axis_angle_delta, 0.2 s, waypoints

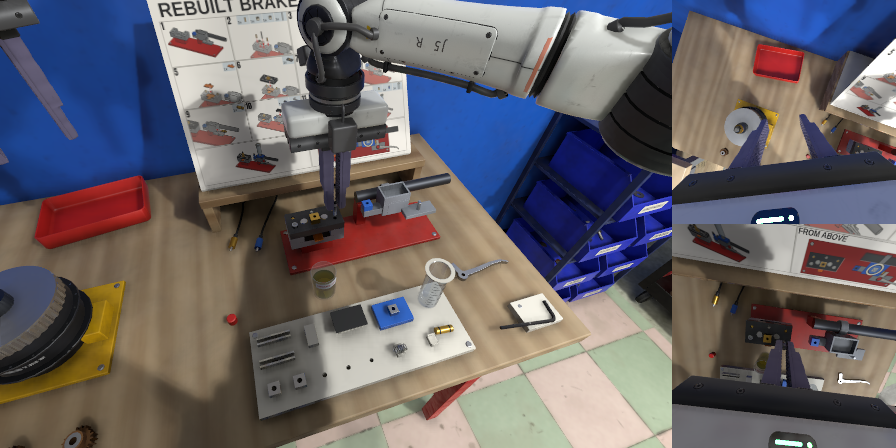R 524 2 126, 0 0 -100, 28 -96 0, 8. L 455 341 287, 18 18 -97, 70 -71 0, 58. Base. Head 0 48. Camera 149 0 482, 67 0 -74, 0 -100 0

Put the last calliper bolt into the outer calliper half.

right position: -0.1 0.0 -0.6; rotation: -0.15 0.53 -0.83 0.2; gripper: 0.0
left position: 0.0 0.0 -0.1; rotation: 0.51 0.29 0.81 0.3
base: 0.0 0.0 0.0
head: -0.9 0.0
